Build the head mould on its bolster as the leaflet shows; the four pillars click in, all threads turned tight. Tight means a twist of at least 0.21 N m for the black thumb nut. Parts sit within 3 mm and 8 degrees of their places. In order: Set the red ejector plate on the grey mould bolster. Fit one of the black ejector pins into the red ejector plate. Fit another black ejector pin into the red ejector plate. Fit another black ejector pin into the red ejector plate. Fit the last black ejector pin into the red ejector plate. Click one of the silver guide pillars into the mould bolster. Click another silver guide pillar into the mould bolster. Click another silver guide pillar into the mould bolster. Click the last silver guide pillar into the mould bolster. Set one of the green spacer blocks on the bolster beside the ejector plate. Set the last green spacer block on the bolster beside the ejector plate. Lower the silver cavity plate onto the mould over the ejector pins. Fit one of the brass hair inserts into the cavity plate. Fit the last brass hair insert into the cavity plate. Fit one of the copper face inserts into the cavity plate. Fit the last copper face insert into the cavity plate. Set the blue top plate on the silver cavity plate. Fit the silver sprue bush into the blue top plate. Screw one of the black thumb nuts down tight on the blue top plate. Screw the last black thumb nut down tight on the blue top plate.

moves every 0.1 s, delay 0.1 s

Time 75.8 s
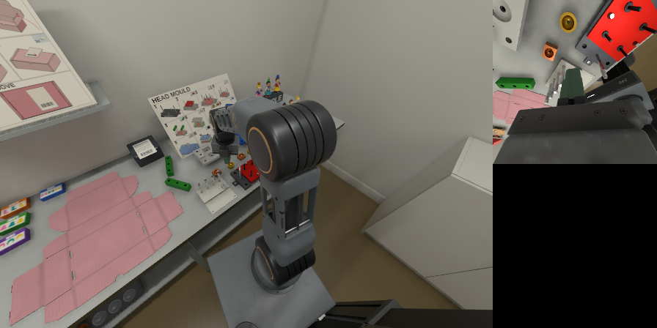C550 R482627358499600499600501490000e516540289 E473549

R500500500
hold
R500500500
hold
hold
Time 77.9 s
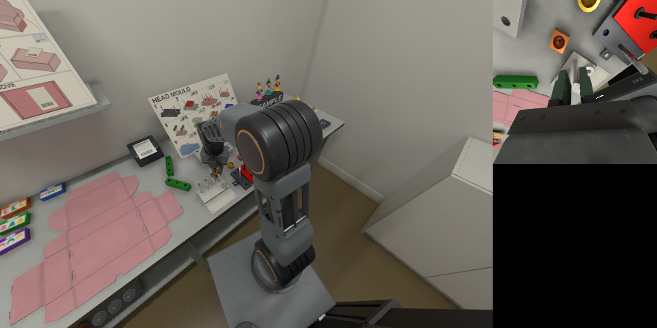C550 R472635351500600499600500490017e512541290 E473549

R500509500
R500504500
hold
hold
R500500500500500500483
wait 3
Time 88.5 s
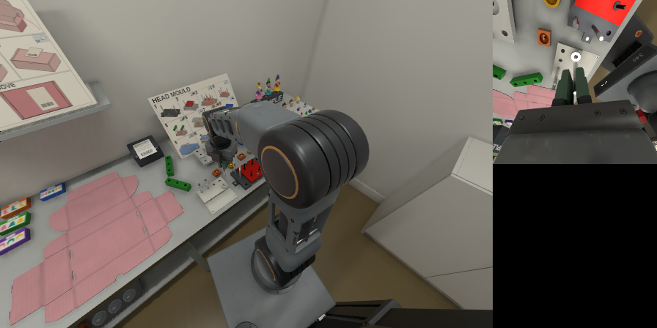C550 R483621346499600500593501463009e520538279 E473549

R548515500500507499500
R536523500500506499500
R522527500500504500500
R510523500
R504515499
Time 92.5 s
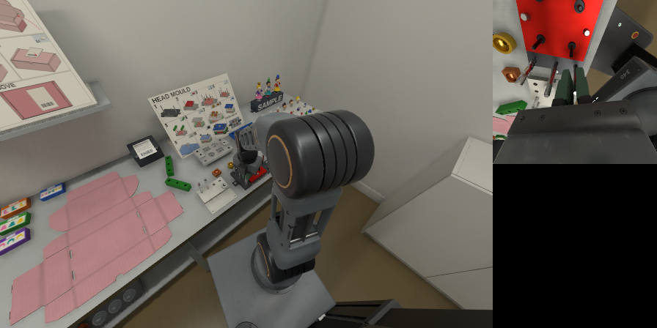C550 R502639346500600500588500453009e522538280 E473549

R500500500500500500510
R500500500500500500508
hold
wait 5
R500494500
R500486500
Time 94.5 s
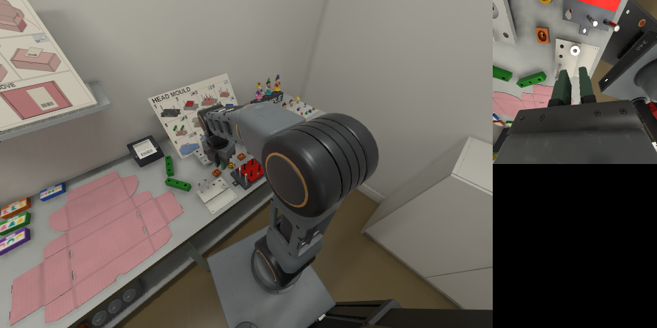C550 R476618343501600500588499453017e520538277 E473549

R469522497
R481524498
R491520499
R496513499
R500506500
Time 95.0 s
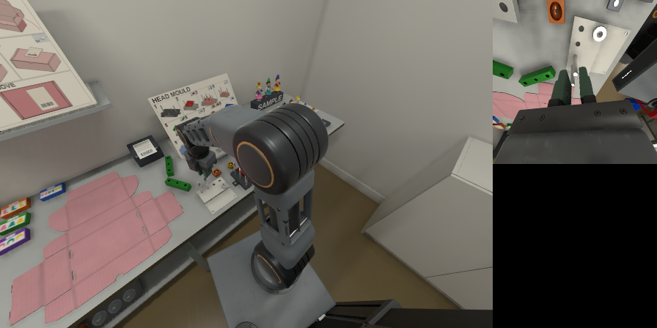C550 R462629341501600499588499453017e512540285 E473549

hold
hold
R500500500
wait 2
R500505500
R500511500
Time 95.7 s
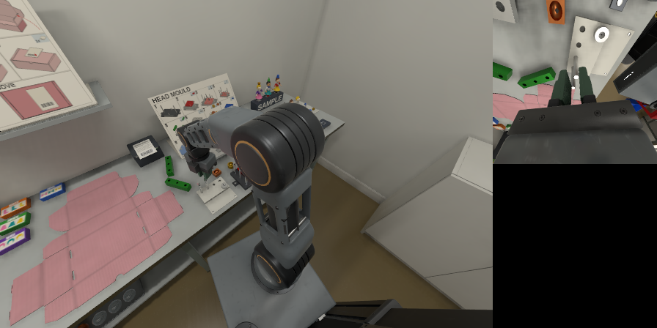C550 R461630341500600499588500452017e511540285 E473549

R500516500
R500518500
R500515500
R500509500
R500504500
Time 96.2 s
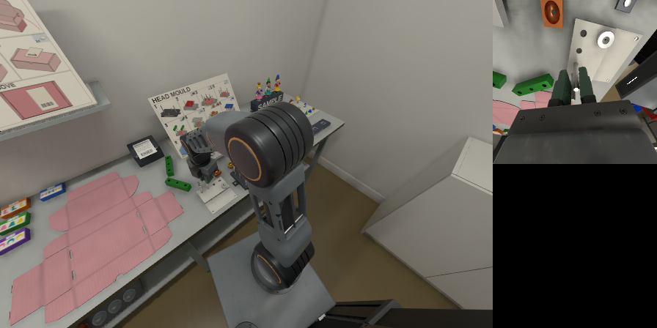C550 R462638341500600499588499452017e509541288 E473549

hold
hold
R500500500500499500483
hold
R500500500500500500500
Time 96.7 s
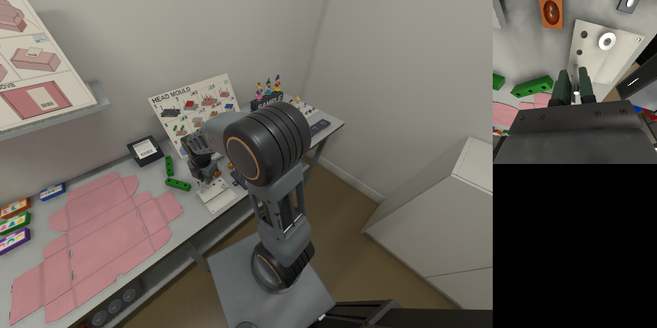C550 R461639341500600499588500453017e508541289 E473549

hold
hold
hold
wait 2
R500493500
R500484501
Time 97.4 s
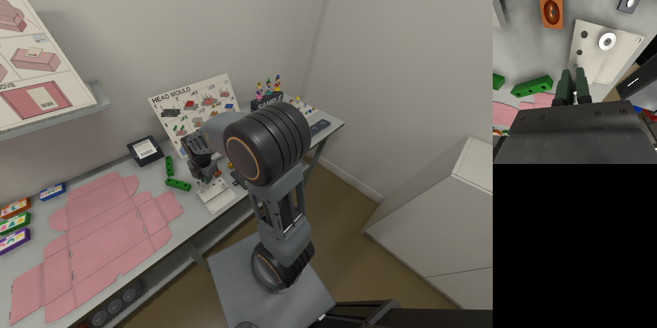C550 R461639341500600499588499453009e508541289 E473549

R503471503
R507461506
R517459513
R527464520
R535473527
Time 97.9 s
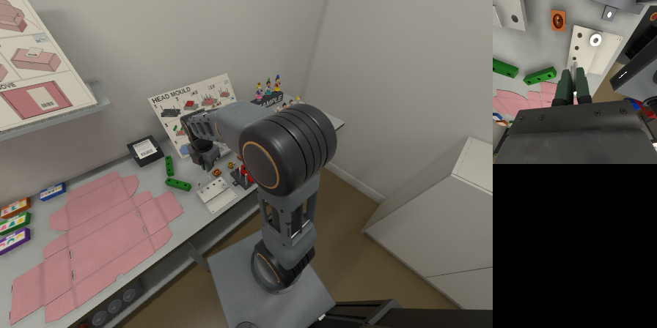C550 R467621346500600499588500453009e514539284 E473549

R539481531
R542489533
R543495533
R543500533
R543503534
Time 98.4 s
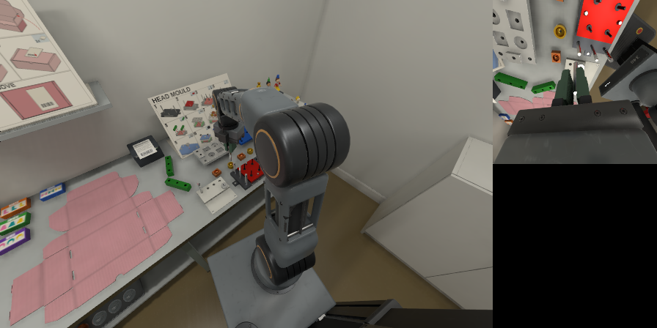C550 R488613362499600499588500453009e518539286 E473549

R543508534
R542513533
R538521530
R533529526
R523535518
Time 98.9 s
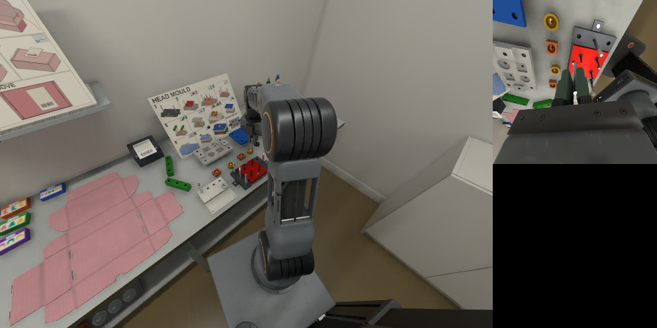C550 R510620379499600499588500453009e521543298 E473549

R512535510
R504527504
R501517501
R500508500
hold
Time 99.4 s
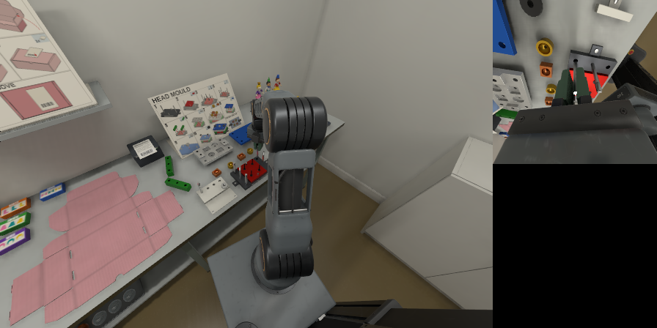C550 R515634383500600499588500453009e522547307 E473549

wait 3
R500501500
R500503499
R500504499
R500504500
R500505500
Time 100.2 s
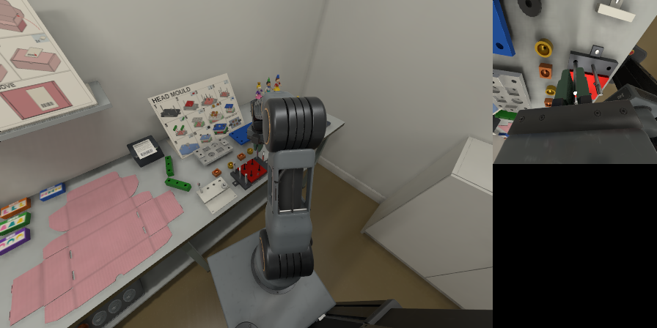C550 R515635383500600500588500453009e522547307 E473549

R500506500
R500506500
R500505500
R500505500
R500505500
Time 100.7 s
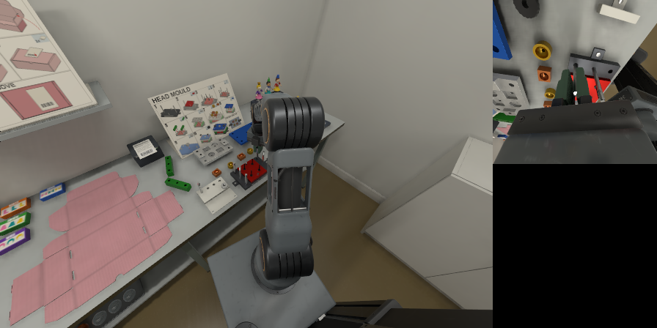C550 R515638383500600500588500453009e522547309 E473549

R500506500
R500507500
hold
hold
R500502500
R499499500
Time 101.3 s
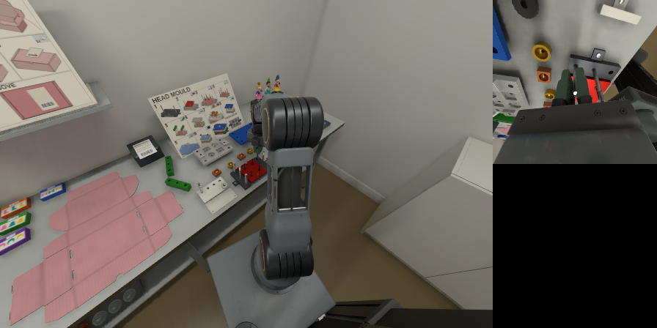C550 R515639383500600500588500453009e522548309 E473549

R500498499501500500500
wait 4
R500500500500500500500
hold
hold
hold
R500500499500500500510
R500500499500500500508
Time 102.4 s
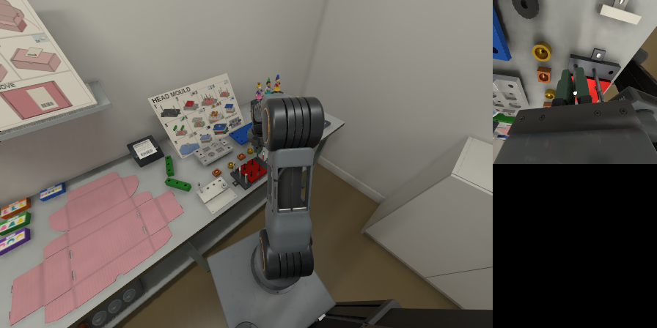C550 R515639383500600500588500453009e522548309 E473549

hold
hold
hold
hold
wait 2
R500493501
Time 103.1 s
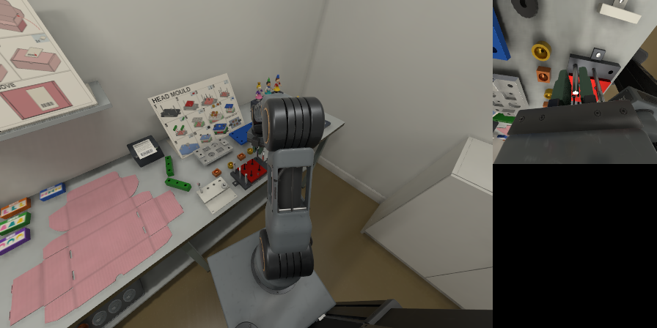C550 R515639383500600500588500453017e522547309 E473549

R499484500
R497475498
R493470495
R483472487
R472478478
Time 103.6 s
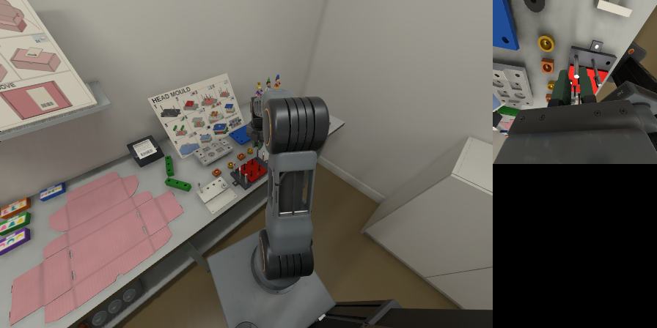C550 R514629382500600500588500453017e522545304 E473549

R463487471
R459494469
R458499468
R458501467
R458501467
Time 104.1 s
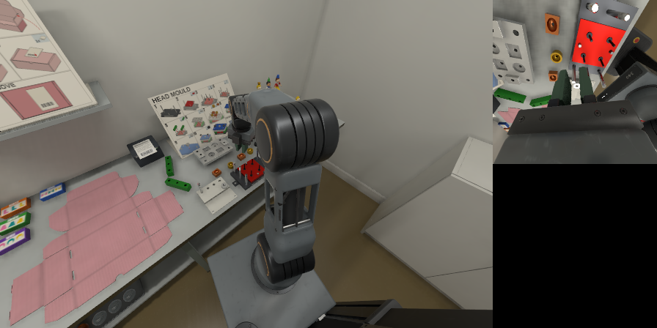C550 R495622367500600500588500453017e518541292 E473549

R458501467
R458501467
R458501467
R458503468
R459505469
